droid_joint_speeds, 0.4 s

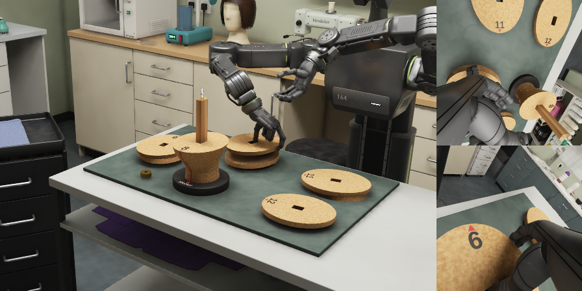R joints 90 55 -93 106 120 -67 -61, 442 -148 934, 0 -1 -100, -26 96 -2, 58, tips 13 4 104, 20 76 105, 5 74 105, -9 36 47, -18 35 43. L joints 129 14 -104 119 -112 60 84, 476 -95 1133, 85 -52 -5, 0 -10 99, 46, tips 12 -10 104, 17 -68 105, 3 -68 105, -11 -69 102, -23 -70 92. Torso joints 674. Base. Camera 1923 733 1591, -76 -54 -36, -59 81 2

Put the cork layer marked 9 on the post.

[0.01, 0.01, 0.00, 0.02, -0.02, 0.02, 0.05, 0.46, 0.000, 0.000, 0.000, 0.000, 0.000, 0.000, 0.000, 0.000, 0.000, 0.000, 0.000, 0.000, 0.000, 0.000, 0.000, 0.51, -0.13, 0.07, 0.19, 0.31, 0.19, 0.52, 0.43, 0.000, 0.000, 0.000, 0.000, 0.000, 0.000, 0.000, 0.000, 0.000, 0.000, 0.000, 0.000, 0.000, 0.000, 0.000, 0.000, 0.000, 0.000, 0.000]
